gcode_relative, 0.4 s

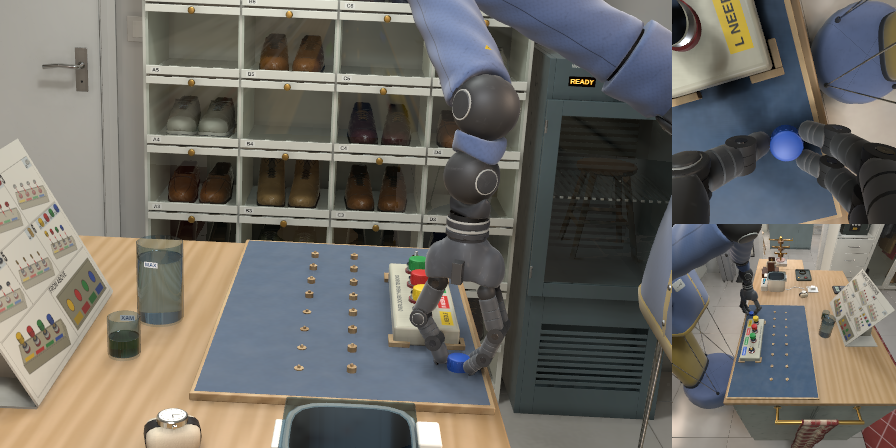R 467 71 36, -1 0 -100, -96 28 0, 25, tips 0 -24 177, 15 23 178, -15 23 178. Camera 563 1376 610, 6 -96 -29, -100 -8 4

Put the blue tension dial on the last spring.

G91 G1 X0.0 Y0.0 Z0.0 A0.0 B0.0 C0.0 S7.1
M100 (thumb) 0.0 15.1 -5.8
M100 (index) 0.0 -8.7 -3.3
M100 (middle) 0.0 -10.5 -3.5
